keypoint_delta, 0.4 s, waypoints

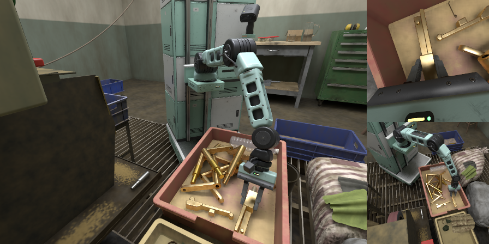R 213 499 425, -22 91 -35, -85 0 53, 32. Camera 538, -1 42 91, 100 1 0

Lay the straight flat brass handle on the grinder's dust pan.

R480423517473499515527500481
